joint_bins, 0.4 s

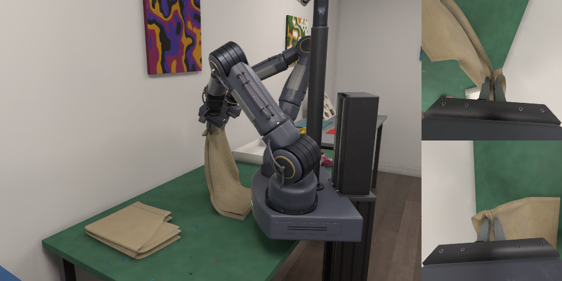R joints 7 -20 -9 130 -43 45 -62, 309 -387 1115, 35 -26 -90, -84 34 -43, 9. L joints -40 48 26 89 -35 32 -38, 351 -284 1111, 16 -57 -80, 84 -35 42, 7. Torso joints 587. Base. Camera 210 1107 1416, 10 -97 -24, -100 -10 -2

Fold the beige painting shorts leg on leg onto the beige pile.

115 111 141 106 144 162 112 14 123 107 129 122 131 146 134 15 128 128 128 128
